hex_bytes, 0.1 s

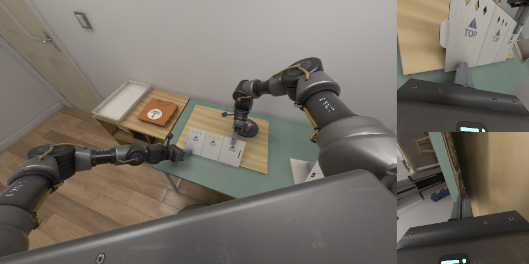R 184 602 365, -23 67 -70, 22 74 64, 1. L -48 665 344, 74 57 36, 64 -42 -65, 0. Base. Camera 689, 0 81 58, 100 0 0

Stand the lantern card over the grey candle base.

800800800800800800FF08078157E8800800800FFF800800800
